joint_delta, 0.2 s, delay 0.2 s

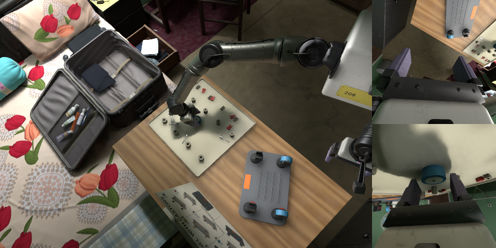R joints 47 78 -101 59 133 -68 -155, 263 -652 38, -21 45 -87, -90 -43 0, 66. L joints 106 16 -83 114 109 -94 100, 369 -18 465, 0 0 -100, 0 -100 0, 94. Torso joints 463. Base. Camera 753 -222 1299, -31 -33 -89, -48 87 -15

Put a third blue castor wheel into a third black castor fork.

R483480502471514502484500 B500500500
